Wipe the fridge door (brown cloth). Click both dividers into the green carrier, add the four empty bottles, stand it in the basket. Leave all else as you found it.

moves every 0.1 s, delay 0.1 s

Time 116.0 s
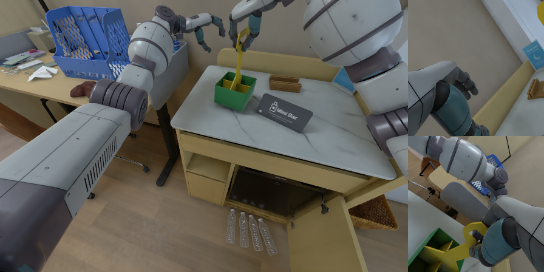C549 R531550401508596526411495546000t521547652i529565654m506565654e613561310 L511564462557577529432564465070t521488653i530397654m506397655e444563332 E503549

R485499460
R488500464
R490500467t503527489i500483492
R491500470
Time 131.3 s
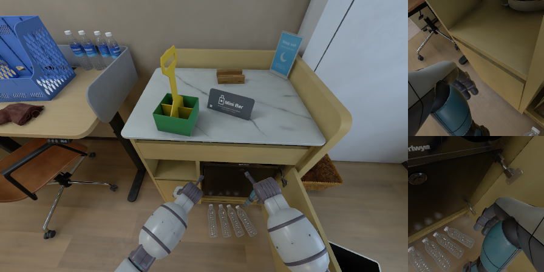C549 R563712320464593488582537543072t521512653i530604655m506604654e594648204 L474732330526597499589476462072t521488653i530396654m506396655e425654223 E503549

R515546506510499495500e497500489 L501500500
R514546507507500490500e490503500
R514547509503501487500e485506511 L501501500500501500500
R515546512498503487500e481508525 L501501500
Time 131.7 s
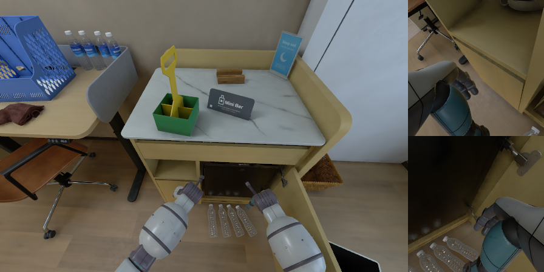C549 R569731324471596497584527547072t521512653i530604655m506604654e594648201 L475732330526597499589476462072t521488653i530396654m506396655e426654223 E503549

R515542513494504488500e480508533 L501501500
R511526510495503492500e487505525
hold
hold
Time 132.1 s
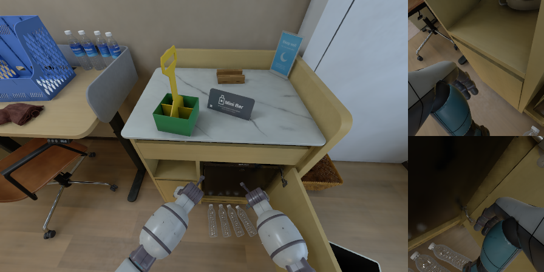C549 R575745327483598492588518543072t521512653i530604655m506604654e587651211 L475733330526597498589476461072t521488653i530396654m506396655e426654223 E503549

hold
R500501500
hold
L500500500
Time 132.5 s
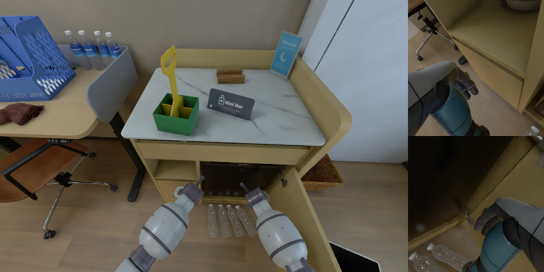C549 R575745328484598492589518543072t521512653i530604655m506604654e587651212 L475732330526597499589476461072t521488653i530396654m506396655e426654223 E503549

hold
L499500499
hold
hold
hold
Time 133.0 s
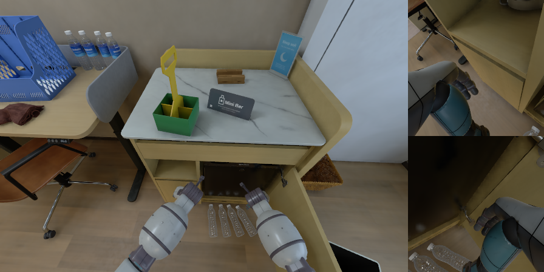C549 R575745328484598492589518543072t521512653i530604655m506604654e587651212 L475733330526597499589476461072t521488653i530396654m506396655e425654223 E503549

R500501500 L501501500
R500505499e490507496 L500505499e500505499
R500511498e483515493 L500511498e500510499
R499518497e480521492 L499517498e500516499
R501520499e481524495 L500520499e501519500
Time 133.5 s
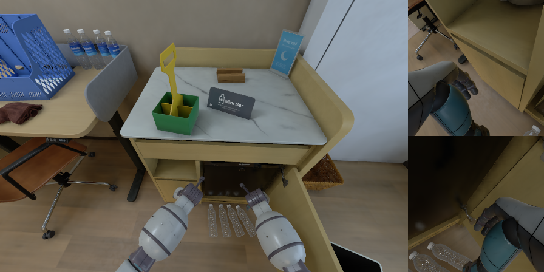C549 R575745326484598492589518543072t521512653i530604655m506604654e583651210 L475733329526597498589476462072t521488653i530396654m506396655e425653222 E503549

R500525499e481525496 L500525500e501521500
R501527499500501499500e482525498 L501527500500500500500e502521500
R499527499e484524499 L500526500e502521500
R500523500e487523498 L500524499e501521500
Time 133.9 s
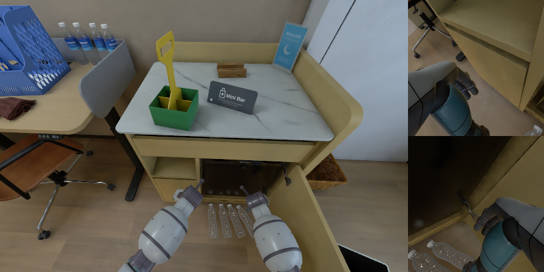C549 R575747324484598492589518542072t521512653i530604655m506604654e576652206 L475735326526597498589476462072t521488653i530396654m506396655e426653220 E503549

R500522500e489523498 L500522500e500521500
R501522500e490523498 L500522500e500521500
R500523500e489523499 L500523500e500521500
R500522500e490522499 L500522500e500521500
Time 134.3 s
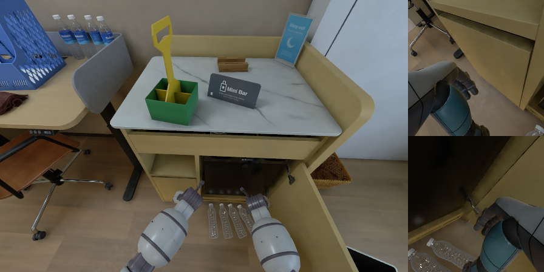C549 R575747321484598492589518542072t521512653i530604655m506604654e571652204 L475735324526597498589476462072t521488653i530396654m506396655e426652218 E503549

R500520500e492522499 L500520500e500521500
R500522500e491522499 L500521500e500521500
R500521500e491522499 L500522500e500521500
R499522500e490522500 L500523500e500521501
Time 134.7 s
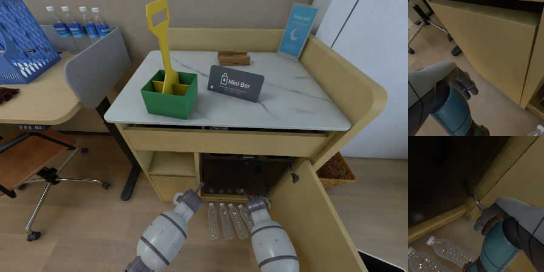C549 R575747319484598492589518542072t521512653i530604655m506604654e567652201 L475735322526597498589476462072t521488653i530396654m506396655e426652216 E503549

R500521500e492522499 L500521500e500521500
R500522500e491523500 L500521500e500522500
R500522500e491523500 L500521501e500523501
R500522500e490523500 L500522501e499523501
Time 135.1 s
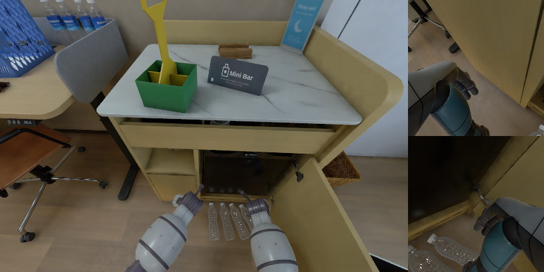C549 R574746317484598492589518542072t521512653i530604655m506604654e564652198 L475734319526597498589476462072t521488653i530396654m506396655e426651213 E503549

R501522500e490523500 L500522501e499523501
R500522501e489524500 L500522500e499523500
R499522501e488524500 L500522500e499524500
R500521502e487524500 L500522501e499524500
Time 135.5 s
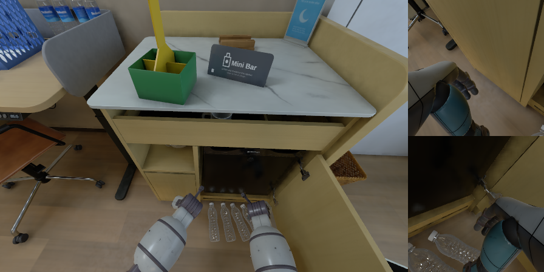C549 R574745314484598492589518542072t521512653i530604655m506604654e559651195 L474733316526597498589476462072t521488653i530396654m506396655e425650210 E503549

R500520501e485524500 L500520501e499524501
R500517501e485524499 L500516501e498524500
R500512501e485520498 L500511502e498520500
Re485512500 Le499512501
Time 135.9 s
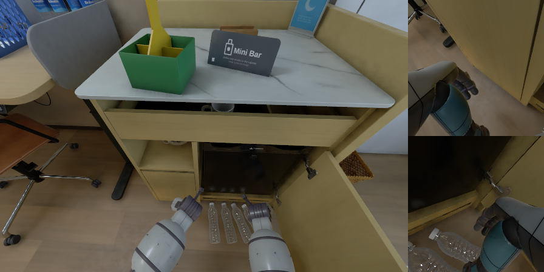C549 R574742311484598492589518542072t521512653i530604655m506604654e554650192 L474730313526597498589476462072t521488653i530396654m506396655e425649207 E503549

hold
R500500500
R500501500
hold
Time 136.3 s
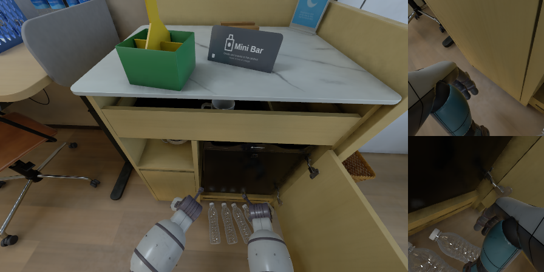C549 R574741311484598492589518542072t521512653i530604655m506604654e550651191 L474728313526597498589476462072t521488653i530396654m506396655e424650207 E503549

L500501500
R500503500
R500514501501499500500e514500502
R500526502e530500506
R502533501e540499510
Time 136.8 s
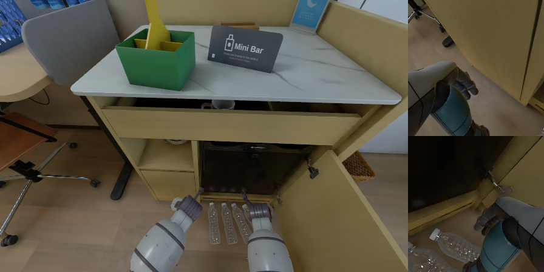C549 R574742311484598493589517543072t521512653i530604655m506604654e552651192 L474728313526597498589476462072t521488653i530396654m506396655e425650207 E503549

R502533502e539499514
R502531502e533498516
R502529502500499500500e526498517
R503523503e523497516
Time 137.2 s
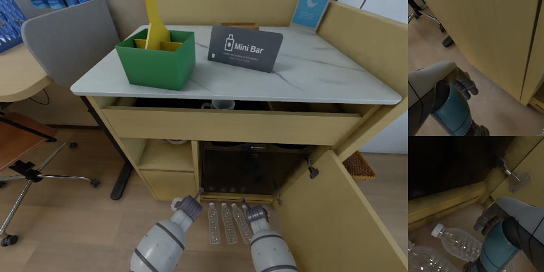C549 R575756312485599493589517543072t521512653i530604655m506604654e566651197 L474728313526597498589476462072t521488653i530396654m506396655e424650207 E503549

R504519502e521497514
R504515502e513498511
R501513500500500501500
R500508500
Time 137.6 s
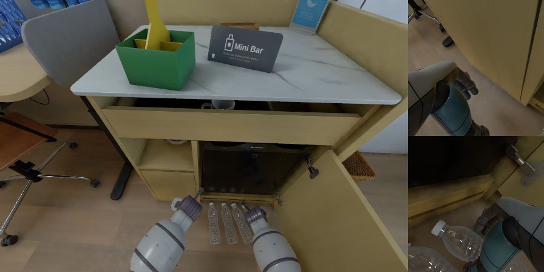C549 R576764313485599492588516544072t521512653i530604655m506604654e574650203 L474728313526597498589476462072t521488653i530396654m506396655e424650207 E503549

hold
hold
hold
Rt500504500i500497500m500496500
Rt500505500i500495500m500495500
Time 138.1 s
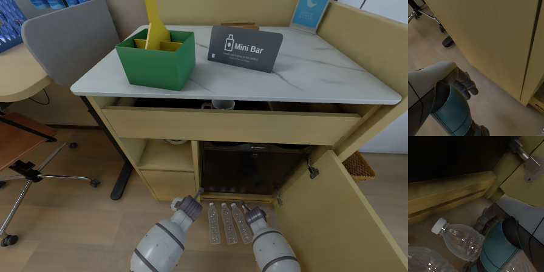C549 R576766313485599493588517544072t521512653i530604655m506604654e573650204 L474728313526597498589476462072t521488653i530396654m506396655e424650207 E503549

Rt500505500m500495500
Rt500504500i500495500m500495500
Rt500504500i500495500m500495500
Ri500495500m500495500
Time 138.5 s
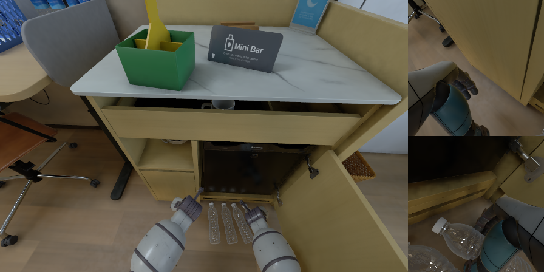C549 R576766313485599493588517544062t521517653i530599655m506599655e573650204 L474728313526597498589476462072t521488653i530396654m506396655e424650207 E503549

Rt500504500i500495500m500495500
Rt500504500i500495500m500495500
Rt500504500i500495500m500495500
Rt500499500i500499500m500495500
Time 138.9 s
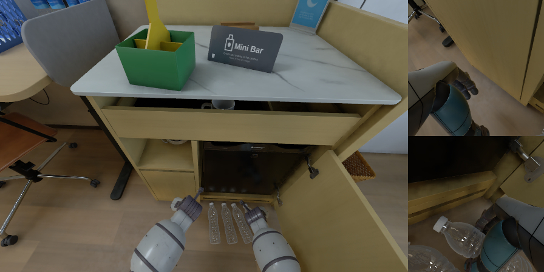C549 R576766313485599493588517544053t521520653i530594655m506593655e573650204 L474728313526597498589476462072t521488653i530396654m506396655e424650207 E503549

Rt500504499i500497499m500499499
Rt501512498i500494499m500498499
Rt501519497i500490498m500497498
Rt501519497i500489498m500495499
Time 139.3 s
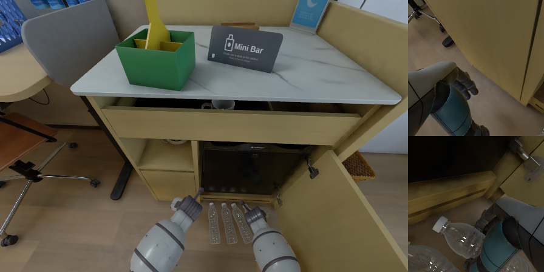C549 R576766313485599493588517544051t521520653i530592654m506591654e573650204 L474728313526597498589476462072t521488653i530396654m506396655e424650207 E503549

Ri500487498m500493499
hold
hold
hold
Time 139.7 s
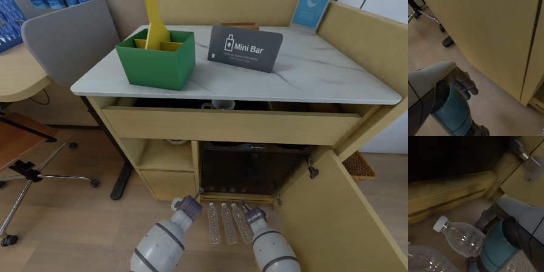C549 R576766313485599493588517544047t521523653i530591654m505590655e573650204 L474728313526597498589476462072t521488653i530396654m506396655e424650207 E503549

R500493500 L489513489498497490500
R500485500 L478525477496495480500
R501480500 L472532471493493475500e469491470
R500481501 L479527477492493476500
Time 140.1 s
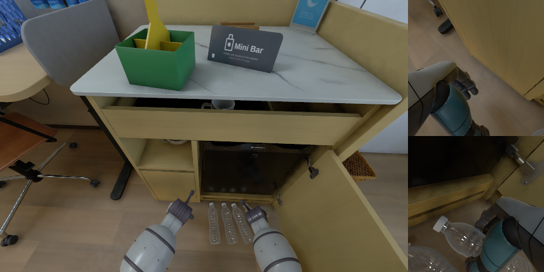C549 R576762313485599493588517544047t521522653i530591655m505590655e574650203 L470735307542591496585459467072t521488653i530396654m506396655e421649201 E503549

R500483500 L497516492488493487500
R500482500 L518503507485493500500
R500481499 L538490521487495511500e534510553
R498481497500501501500 L546485524491496517500e525505566
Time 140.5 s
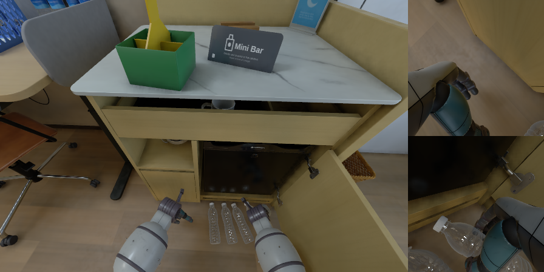C549 R576754313485599493588517544047t521522653i530591655m505590655e575649199 L472740305554583487581444484072t521488653i530396654m506396655e419649202 E503549

R495483489501503502500 L551484524497495519500e518500568
R494484482502505503500 L552488519502493518500e527499557
R496485476502507504500 L553498509505491515500e543501534
R500485475502508505500 L555506501507489513500e555502516
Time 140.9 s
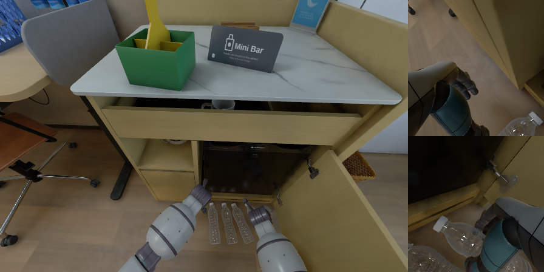C549 R574747307482598496590519540047t521522653i530591655m505590655e576649192 L491735313534593489594465493072t521488653i530396654m506396655e429650226 E503549

R504485474502508505500e504494470 L555513493507487512500e560500511
R506485477502507505500 L551515491506488512500e553496518
R505490485501504503500 L532510494503492508500e532495517
L512504498e511498510
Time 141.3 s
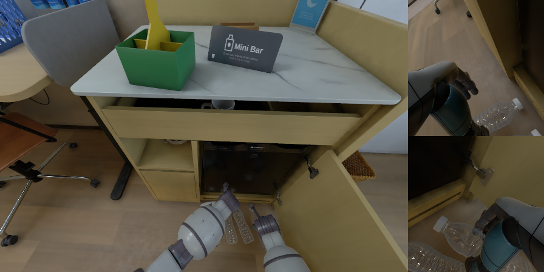C549 R575741298475597501592524531047t521522653i530591655m505590655e576647180 L511740312518598501598481506072t521488653i530396654m506396655e451650233 E503549

hold
R500500501500500500500
L500500500
L500508499
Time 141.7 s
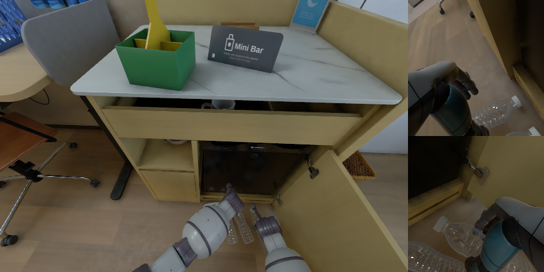C549 R576741298474597501592524530047t521522653i530591655m505590655e577646178 L512740312517598502598482508072t521488653i530396654m506396655e454649235 E503549

L499520498500501500500
L499529498
L499532498500501500500e507497508
L500531498500501500500e503496514
